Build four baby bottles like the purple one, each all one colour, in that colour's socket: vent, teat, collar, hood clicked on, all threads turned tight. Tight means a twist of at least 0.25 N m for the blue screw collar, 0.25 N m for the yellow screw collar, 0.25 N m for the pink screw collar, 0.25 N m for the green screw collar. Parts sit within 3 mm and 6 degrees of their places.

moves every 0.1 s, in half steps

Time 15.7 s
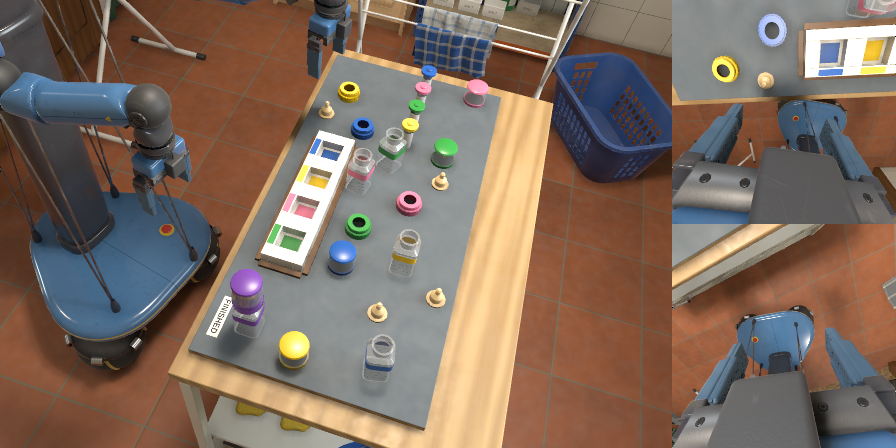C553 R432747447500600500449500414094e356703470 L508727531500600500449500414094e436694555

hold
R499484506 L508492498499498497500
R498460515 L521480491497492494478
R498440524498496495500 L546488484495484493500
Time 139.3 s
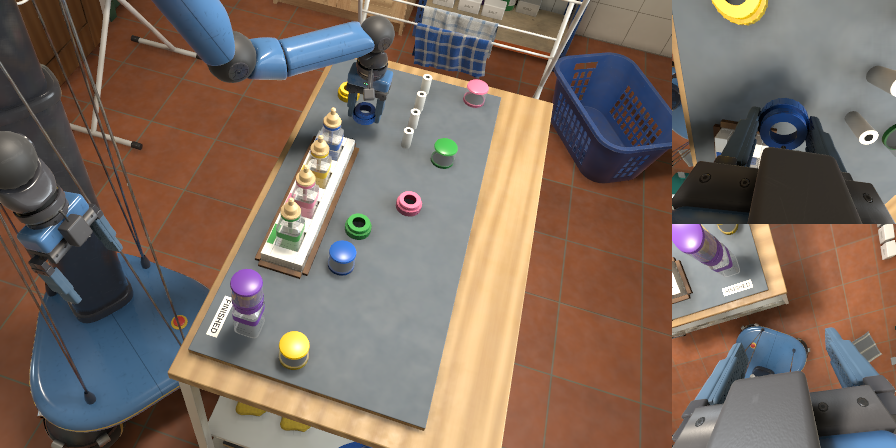C553 R420715380530595487461500408094e343707412 L533763528500600499596500473056e460699496

L500436500
L500412500502500501500
L497400498501498503500
L486402483500484500500
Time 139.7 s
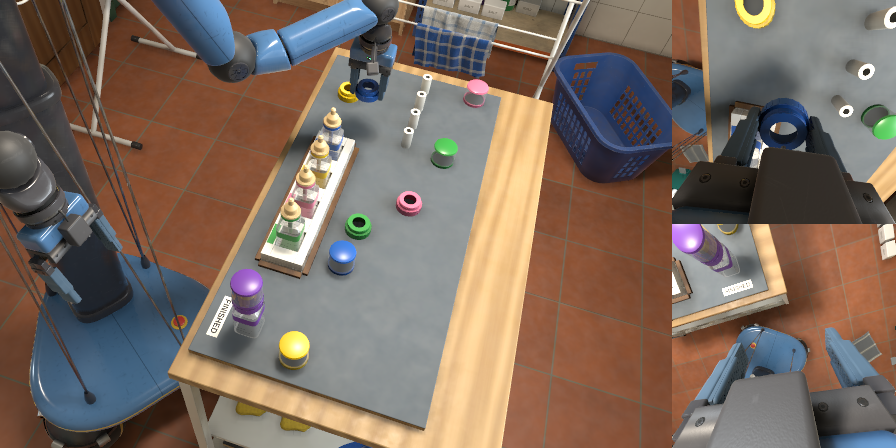C553 R419715380530595487461500408094e343707412 L533742528501600501597499476056e461699495

L473414467500468496500
L458442449501454489500
L447468436502444485500
L441480430500438484500
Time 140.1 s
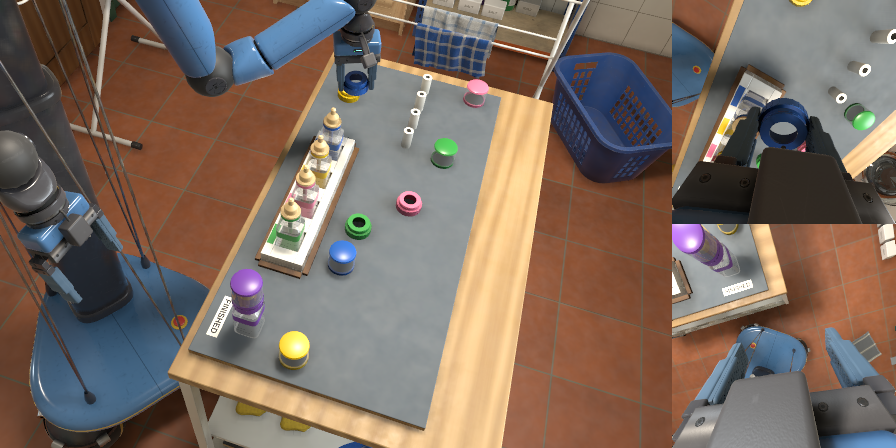C553 R420715380530595487461500408094e343707412 L525731517508600503599492507056e451703489

L441488430496438486500
R500500500 L451502440494446494500
L464512454493458501500
L480512475495476502500
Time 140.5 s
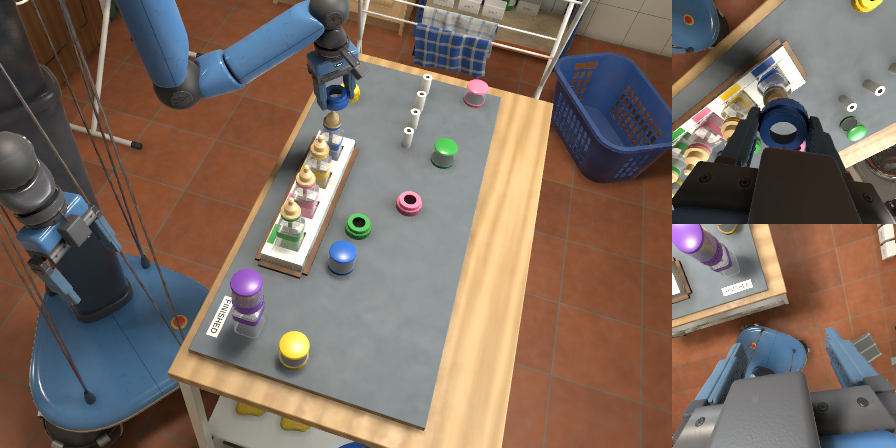C553 R419715380530595487461500408094e343707412 L514730504513599505588487546056e437707483

hold
hold
hold
L498520499498500508500
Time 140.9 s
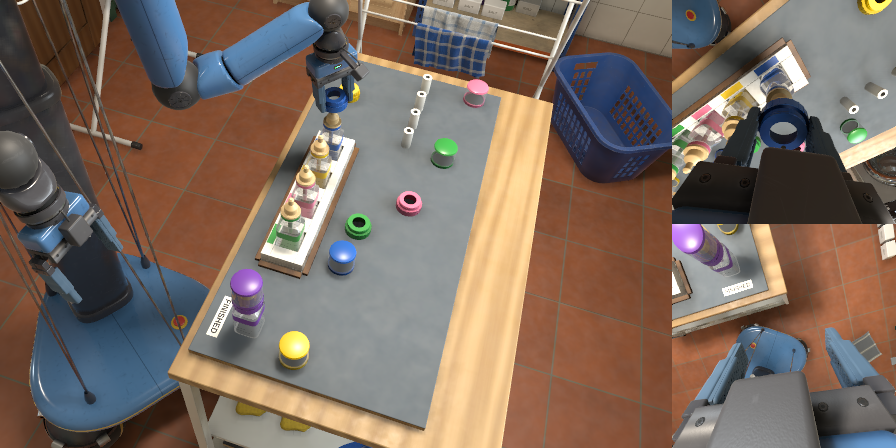C553 R420715380530595487461500408094e343707412 L513731503512599504586488549056e436707483

L498542499495500513500
L500550500494500515500
L502550501497500514500
L502540501498500508500
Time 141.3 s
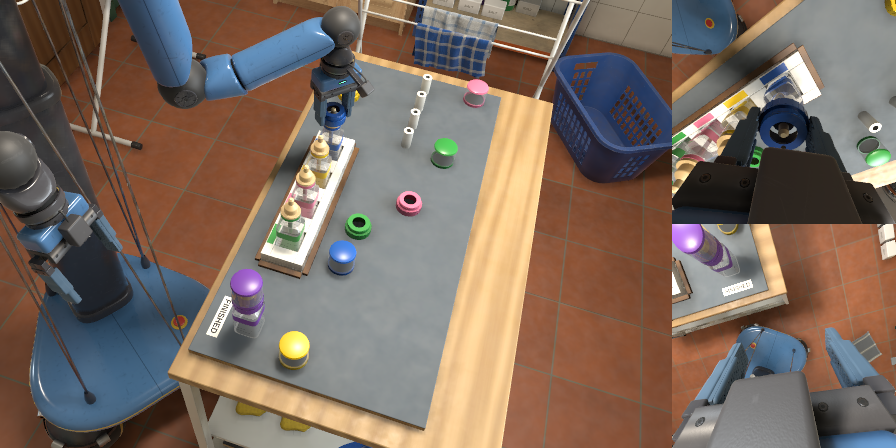C553 R420715380530595487461500408094e343707412 L513743503500600500587500549056e439706483

L500528500
L498522499
L498518499
L498512499
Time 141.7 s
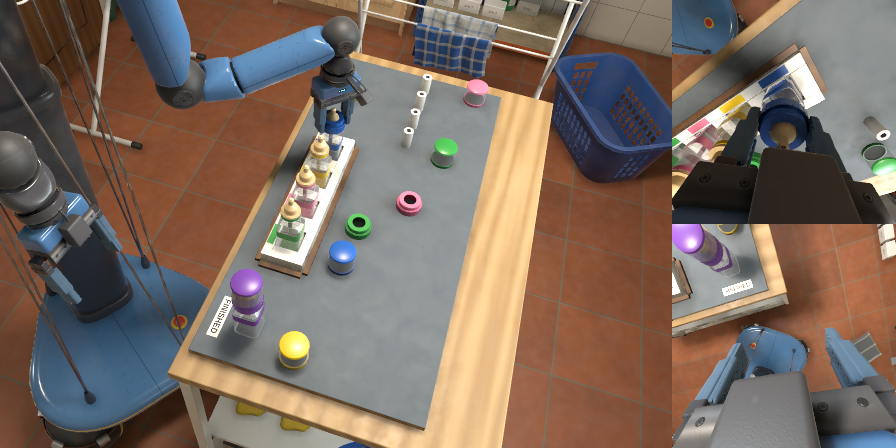C553 R419715380530595487461500408094e343707412 L513747503500600500587500549056e438706483

hold
hold
L500500500500544500500
L500502500500588500500
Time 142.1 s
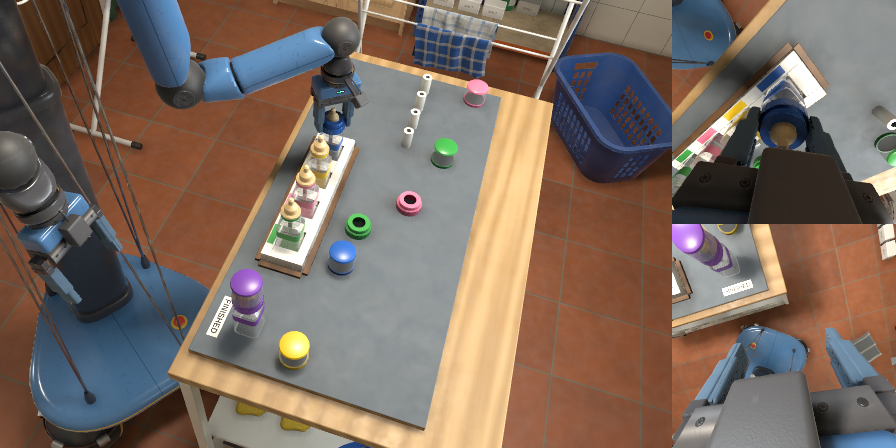C553 R420715380530595487461500408094e343707412 L513748503500600500596500528056e438706483

L500502500500602500500
L500502500500602500500
L500502500500602500500
L500502500498604499500
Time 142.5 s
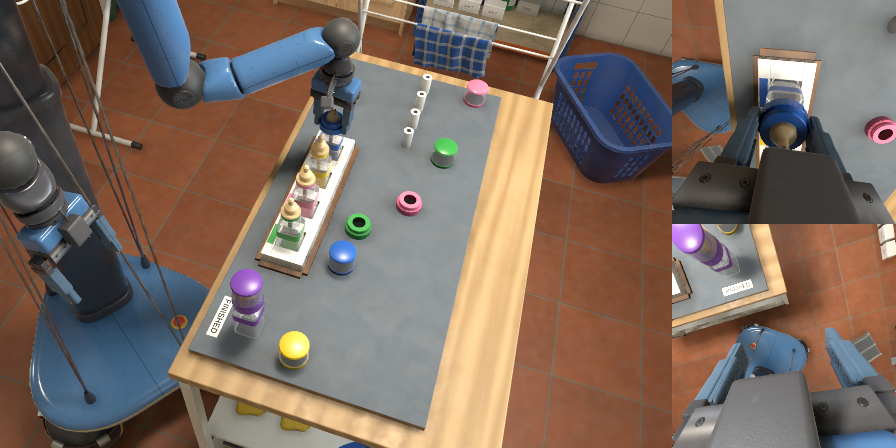C553 R419715380530595487461500408094e343707412 L513748503500600500592500460056e438706483

L500502500498604499500
L500502500500602500500
L500502500500602500500
L500502500498602499500
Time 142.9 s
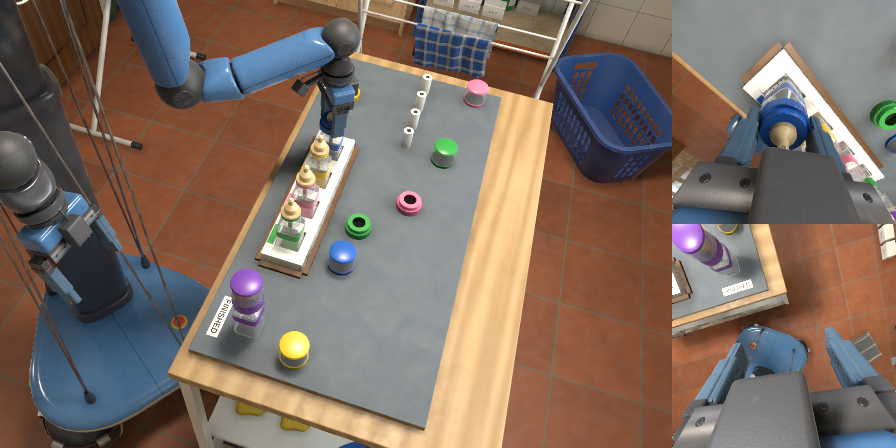C553 R419715380530595487461500408094e343707412 L513748503500600500527500404056e438706483

L500502500498604499500
L500502500500604500500
L501502498500602500500
L501502498500602500500
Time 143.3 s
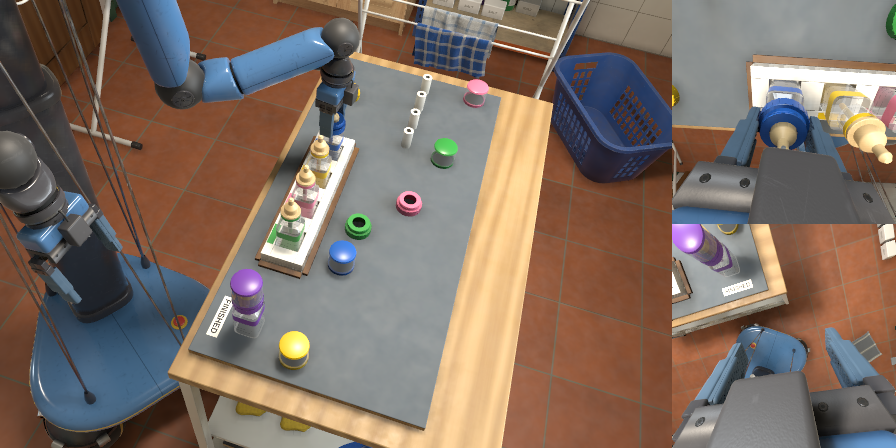C553 R419715380530595487461500408094e343707412 L513748503500600501450501413056e437706483

L500502500497602501500
L498502499497602501500
L499502497500604500500
L499502497500604500500
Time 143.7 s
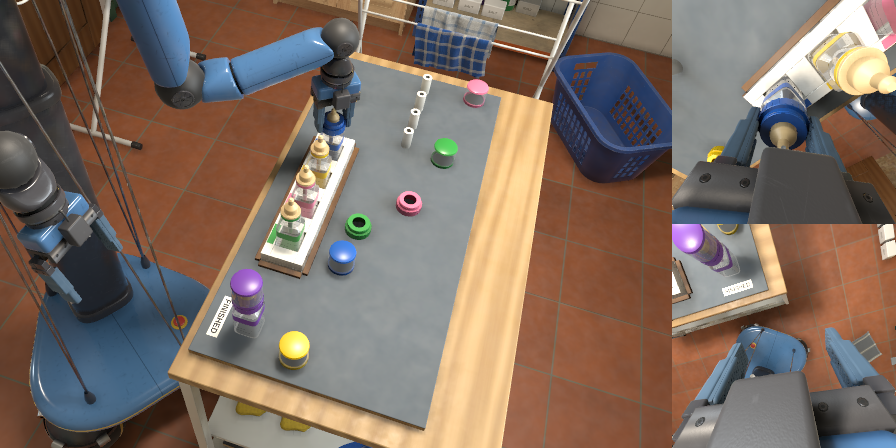C553 R420715380530595487461500408094e343707412 L513748503501600500403501475056e437706483

L498502499499602502500
L498502499499602502500
L498502499499602502500
L498502499499602502500
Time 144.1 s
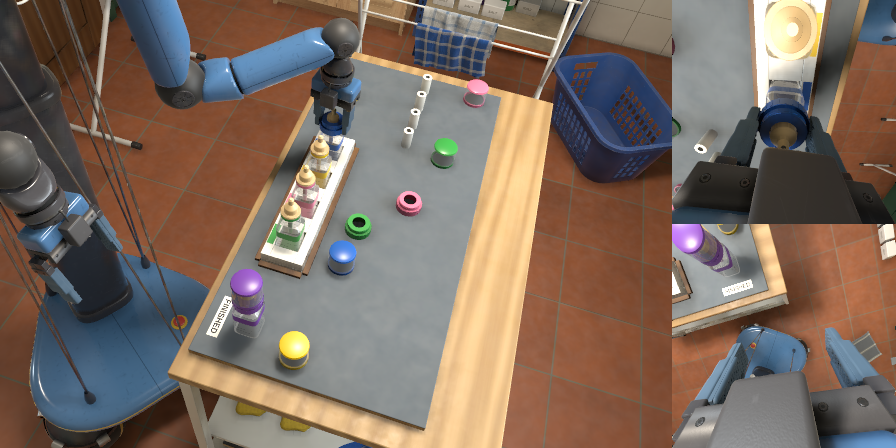C553 R420715380530595487461500408094e343707412 L513748503501600500414500551056e437706483

L498502499499604502500
L498502499499596502511
L498502499500558500500
L498502499500520500500
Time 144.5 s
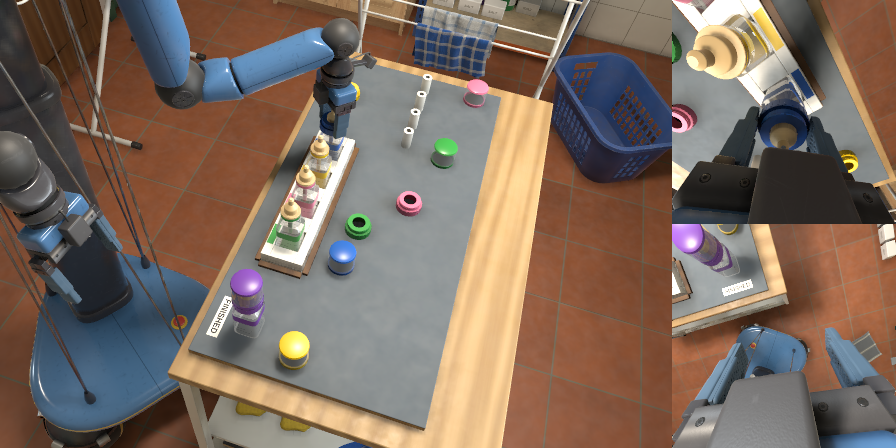C553 R419715380530595487461500408094e343707412 L513749503501600500454500589065e437706483

hold
L500498500499492502500
L500498500500456500500
L500500500500418500500
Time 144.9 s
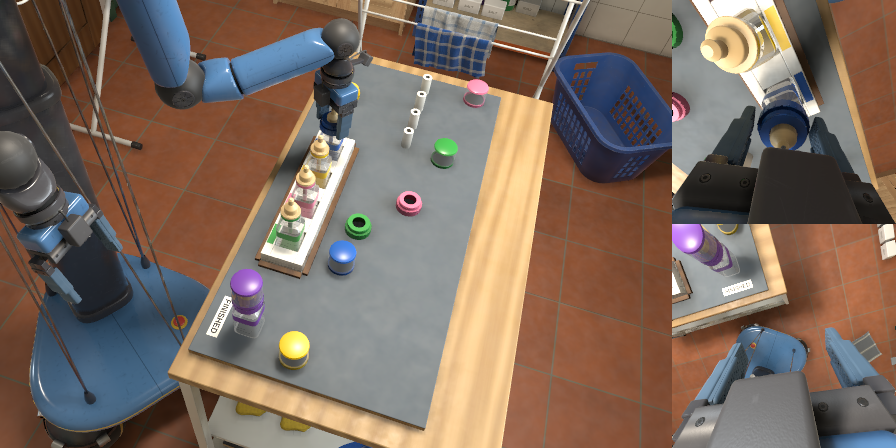C553 R420715380530595487461500408094e343707412 L513749503500600500435500576067e437706483

L500500500500400500500
L500500500500398500500
L500500500500398500500
L500498500499398502500
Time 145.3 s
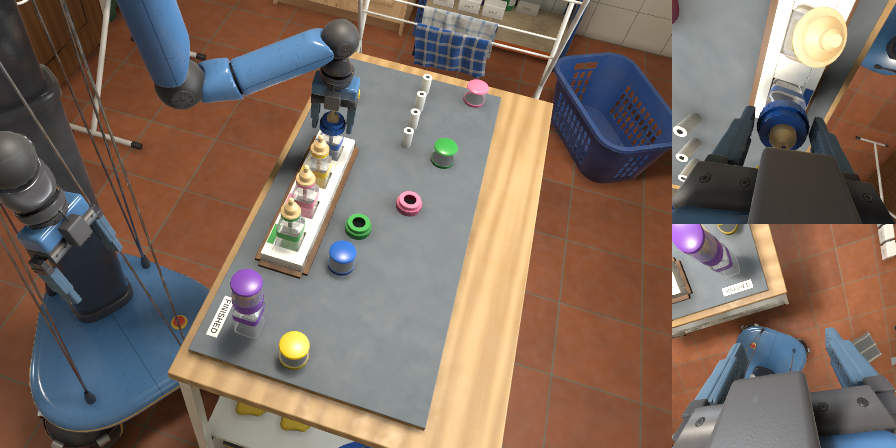C553 R419715380530595487461500408094e343707412 L513749503500600500402501517067e437706483

L500498500499398502500
L500500500500398500500
L500500500502398501500
L500500500502398501500
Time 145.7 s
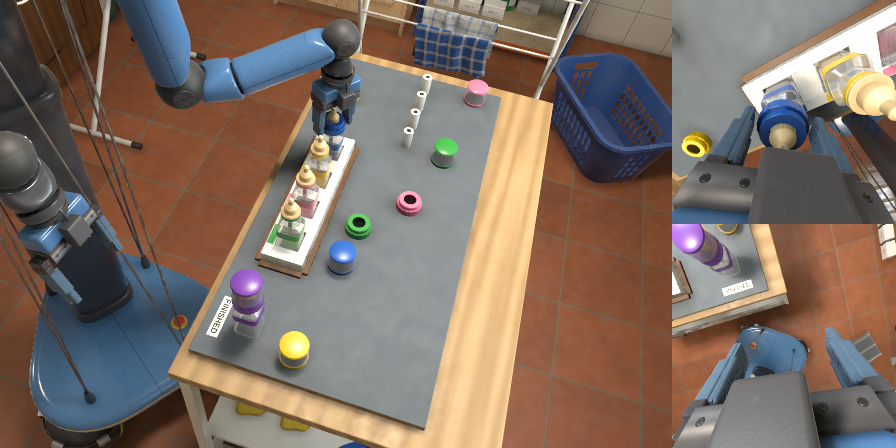C553 R420715380530595487461500408094e343707412 L513749503500600500424500435067e438706483

L500500500500398500500
L497500501500398500500
L499500502500398500500
L500500500500398500500
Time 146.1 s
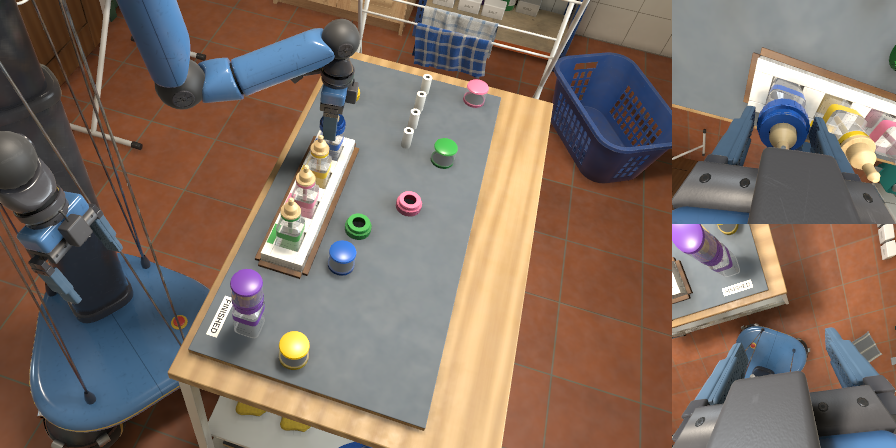C553 R420715380530595487461500408094e343707412 L513749503500600500493500400067e437706483

L500498500500398500500
L500498500500398500500
L500500500500398500500
L500500500500398500500
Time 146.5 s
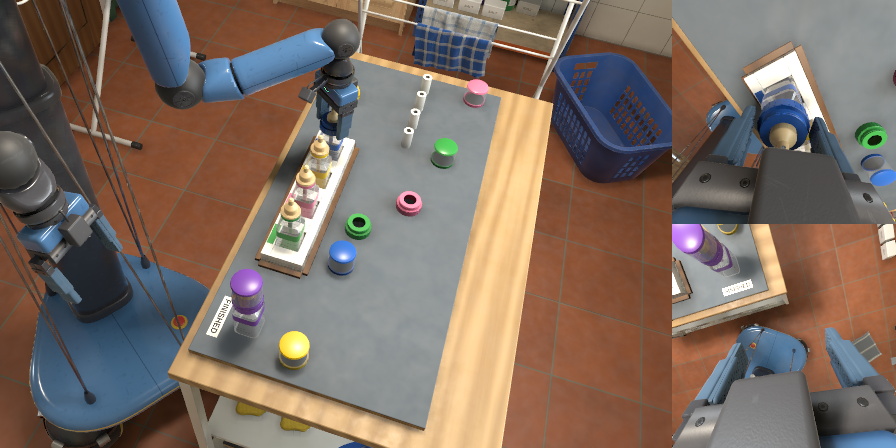C553 R420715380530595487461500408094e343707412 L513749503500600500566500425067e438706483

L500500500500398500500
L500500500500398500500
L500500500500398500500
L500498500500398500500
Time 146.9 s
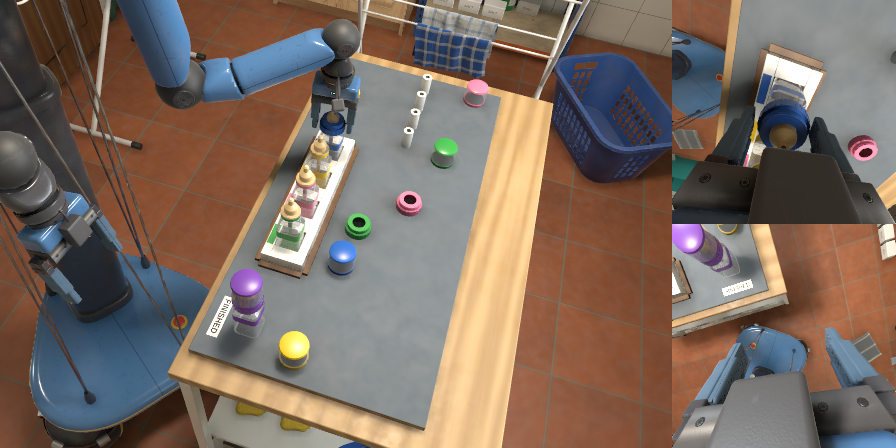C553 R420715380530595487461500408094e343707412 L513749503500600500600500494067e438706483

L500498500500398500500
L500500500500398500500
L498500499500400500500
L498500499500406500500
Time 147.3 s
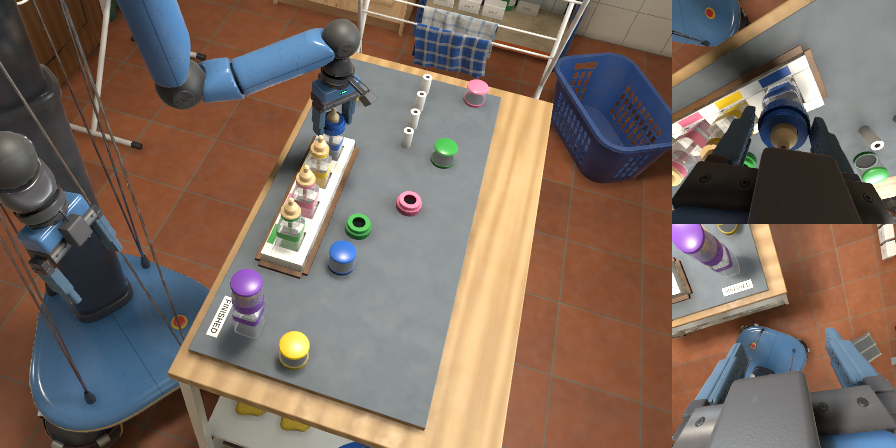C553 R420715380530595487461500408094e343707412 L513749503500600500581500558067e438706483

L500500500500442500500
L500500500500480500500
hold
L500498500500500500477
hold
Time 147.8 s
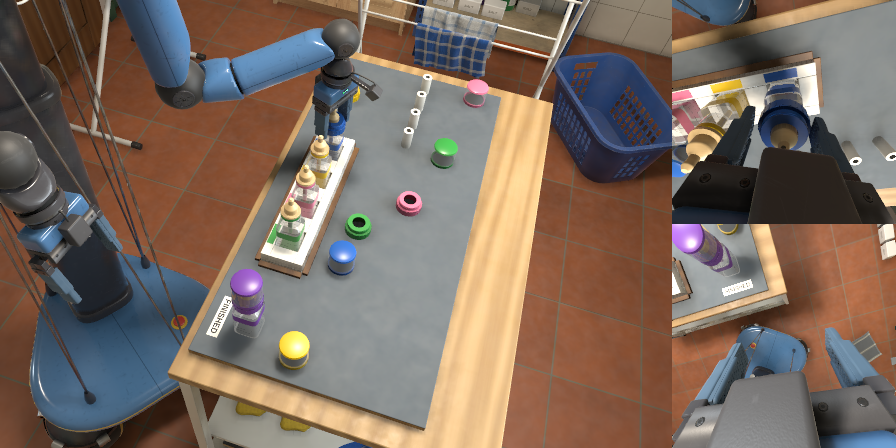C553 R420715380530595487461500408094e343707412 L513749503500600500563500577067e438706483

hold
hold
hold
hold
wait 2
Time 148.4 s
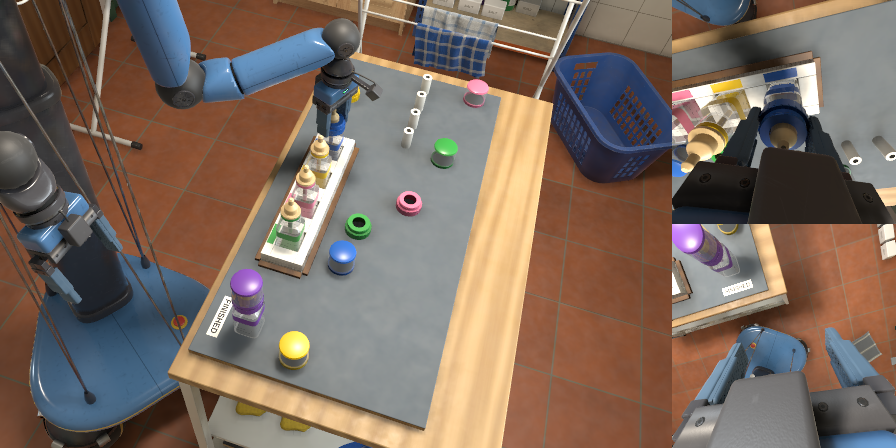C553 R420715380530595487461500408094e343707412 L513749503500600500563500577054e438706483

L499500502501544498500
L500500500501586498500
L500500500500598500500
L500500500500600500500
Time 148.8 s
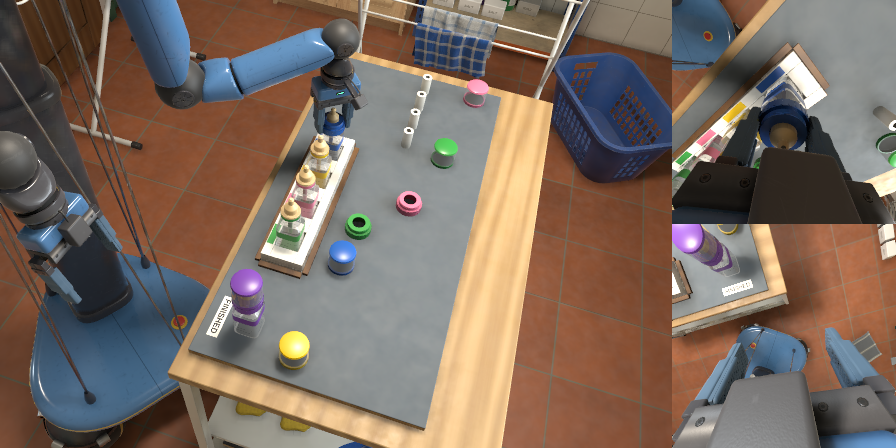C553 R419715380530595487461500408094e343707412 L513749503500600500596500527054e437706483

L500500500500600500500
L500500500500600500500
L500500500498600499500
L500500500498600499500
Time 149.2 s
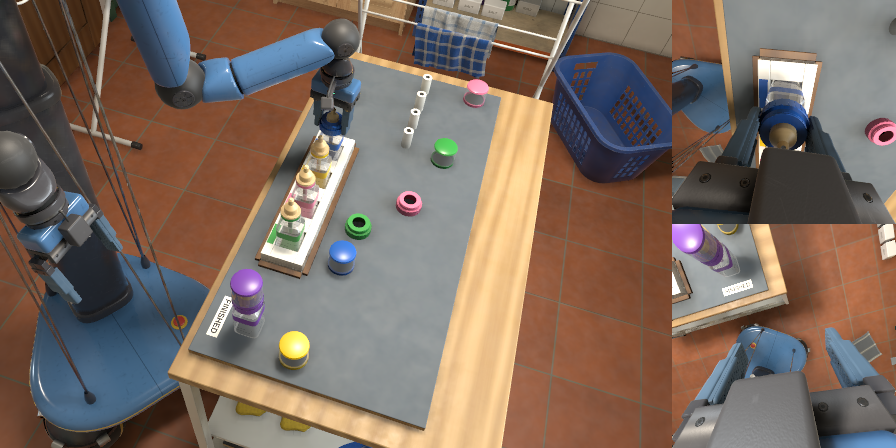C553 R420715380530595487461500408094e343707412 L513749503500600500588500452054e437706483

L501500498498600499500
L501500498498600499500
L501500498498600499500
L499500497498600499500
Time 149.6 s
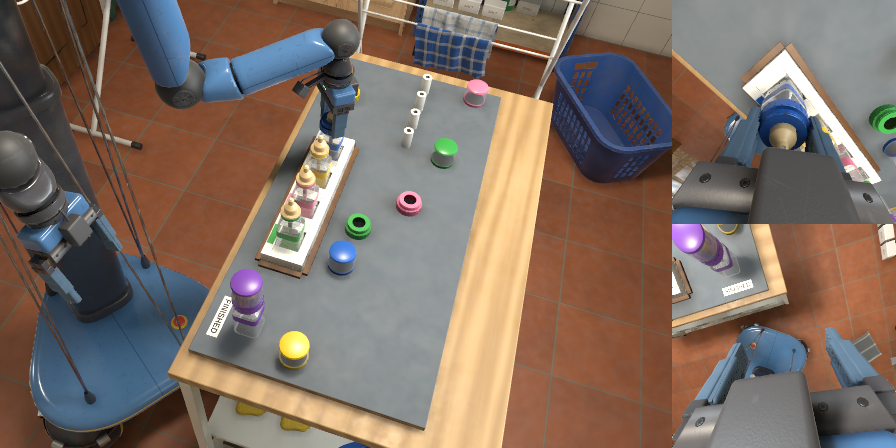C553 R420715380530595487461500408094e343707412 L513749503500600500530500405054e438706483

L499500497498600499500
L499500497497600501500
L499500497497600501500
L499500497497600501500
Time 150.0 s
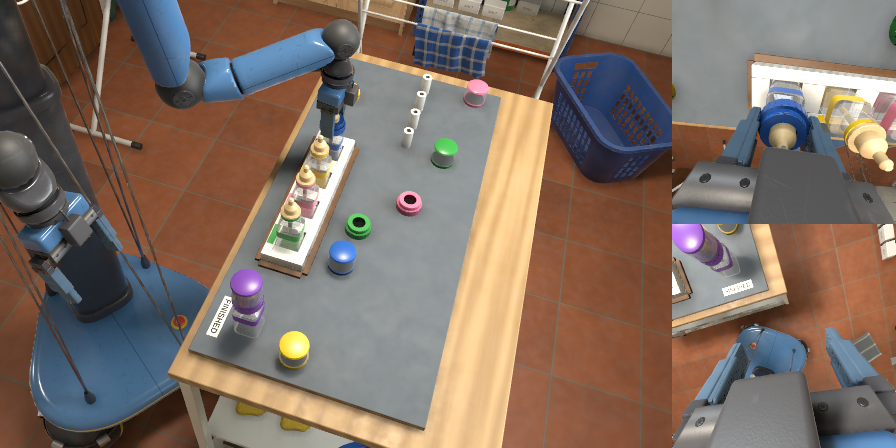C553 R420715380530595487461500408094e343707412 L513749503500600500464500407054e438706483

L499500497497600501500
L499500497497594501500
L497500498497570501500
L497500498497546501500
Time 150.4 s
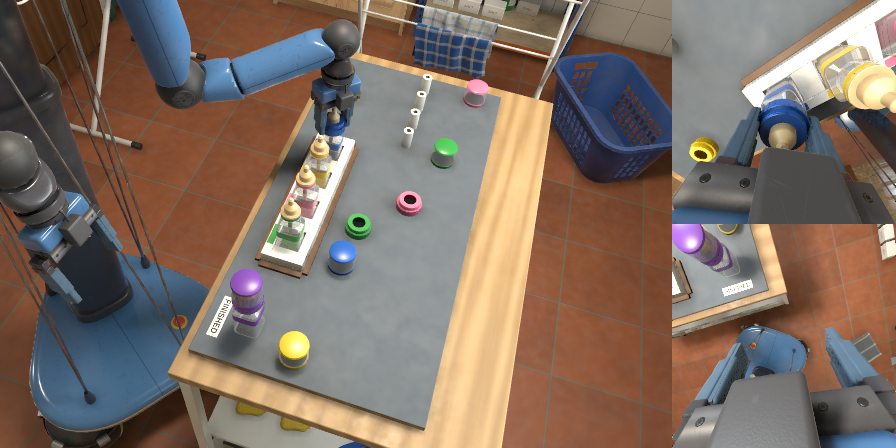C553 R420715380530595487461500408094e343707412 L513749503500600500412500453054e438706483

L498500499499536502500
L499500497499534502500
L498500499499532502500
L498500499497538501500
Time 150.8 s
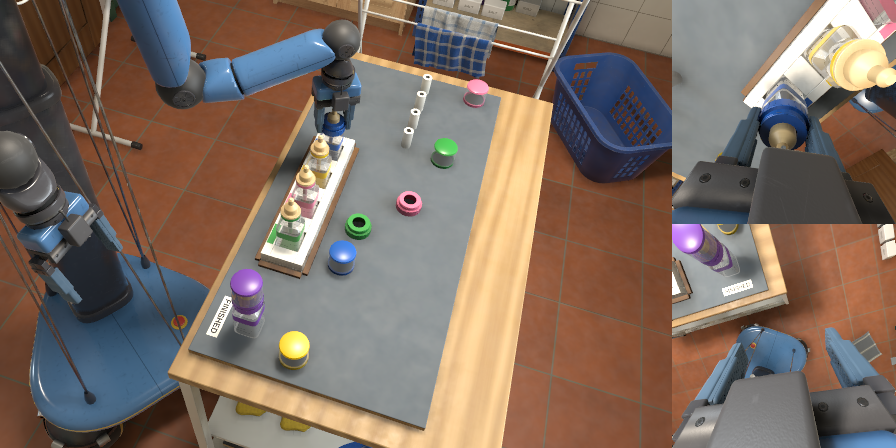C553 R420715380530595487461500408094e343707412 L513749503500600500402500478054e438706483

L498500499497562501500
L498500499500586500500
L498500499500596500500
L498500499499594502500
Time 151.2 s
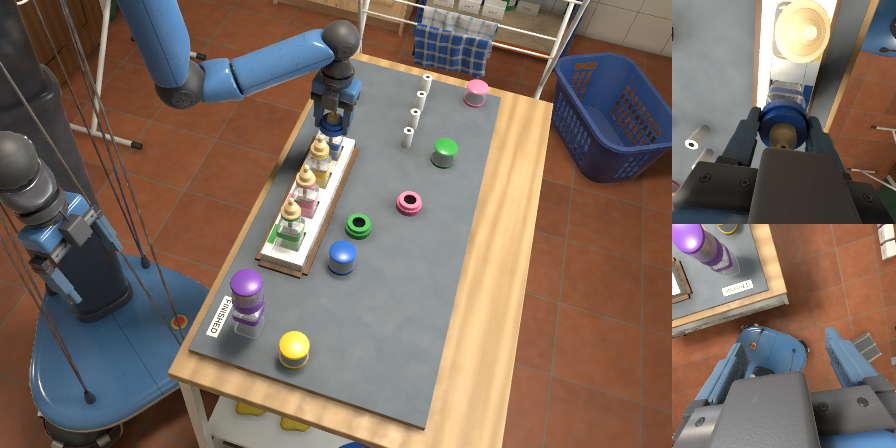C553 R420715380530595487461500408094e343707412 L513749503500600500409500541054e437706483

L498500499499566502500
L497500501500534500500
L497500501500520500500
L498500499499518502500
